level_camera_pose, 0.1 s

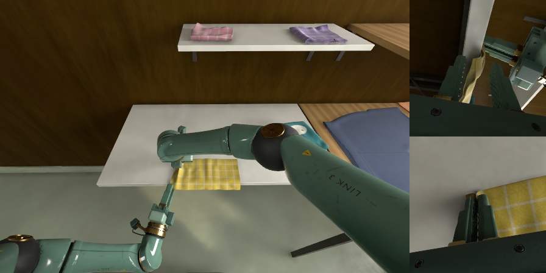R -98 567 379, 1 93 38, 100 -1 0, 4. L -129 588 261, 21 -4 98, 2 -100 -4, 32. Base. Head 0 48. Camera 1346, 0 74 67, 100 0 0
R475642345501593538600499500004 L468647315521496598502400496032 B500500500 E500500

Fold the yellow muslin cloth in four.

R476642344501593538600499500000 L468646316521497598502400496022
